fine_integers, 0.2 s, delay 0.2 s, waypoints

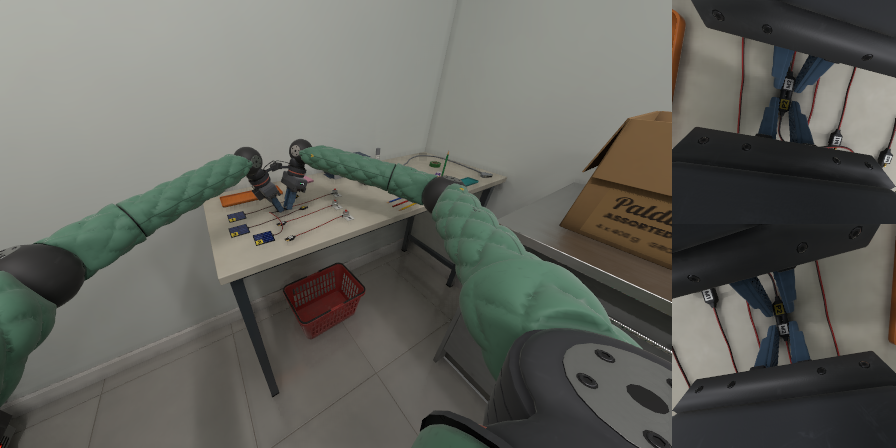R 902 -283 16, -4 37 -93, 99 12 0, 16. L 897 -245 18, 4 -37 -93, -99 -11 0, 16. Camera 142 -50 436, 72 -43 -55, -51 -86 0
90187,-28275,1611,-18828,-21165,-3652,1588,89747,-24481,1820,21329,-19027,4090,1576

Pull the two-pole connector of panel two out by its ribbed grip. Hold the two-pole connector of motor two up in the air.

90121,-28381,2006,-18990,-21071,-3688,0,89640,-24674,2170,21237,-19131,4050,0
